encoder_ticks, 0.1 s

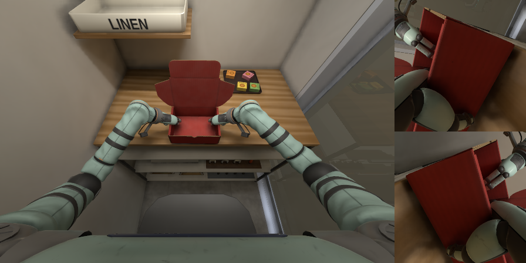R joints 34 33 -33 100 74 -70 -37, 502 -93 855, 45 -1 -89, 1 100 0, 5, tips 11 30 104, 19 47 104, 4 48 104. L joints 28 26 -21 100 75 -81 -43, 503 116 856, 46 1 -89, -1 100 1, 5, tips 11 -30 104, 18 -47 104, 4 -48 104. Torso joints 275. Base. Head 0 52. Camera 115 0 1389, 54 0 -84, 0 -100 0
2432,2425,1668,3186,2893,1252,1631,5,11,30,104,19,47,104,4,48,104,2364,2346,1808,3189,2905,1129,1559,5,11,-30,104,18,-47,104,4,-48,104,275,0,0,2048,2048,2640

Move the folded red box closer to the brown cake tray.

2433,2419,1667,3185,2878,1256,1637,0,14,50,96,17,36,100,4,47,103,2367,2346,1813,3181,2914,1129,1546,0,14,-47,96,17,-40,100,4,-44,103,275,0,0,2048,2049,2640
